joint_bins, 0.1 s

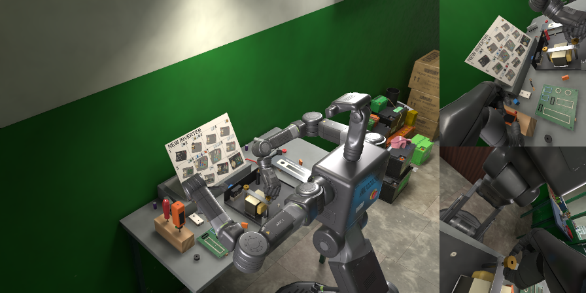R joints 82 12 -93 93 119 -76 -98, 297 70 133, 4 20 -98, -98 17 -1, 11, tips 15 28 124, 15 63 125, 6 45 62, -10 43 56, -22 42 51. L joints 77 97 -66 108 113 -68 -31, 358 430 274, 0 0 -100, -75 66 0, 20, tips 17 -22 107, 17 -72 108, 6 -43 74, -10 -40 66, -21 -39 59. Torso joints 362. Base. Camera -527 1189 1375, 58 -57 -57, -70 -71 -1

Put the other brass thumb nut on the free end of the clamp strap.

128 128 128 128 127 128 128 0 128 128 128 128 128 128 128 128 128 128 128 128 128 128 128 128 128 128 128 128 128 128 56 128 128 128 128 128 128 128 128 128 128 128 128 128 128 128 128 128 128 128
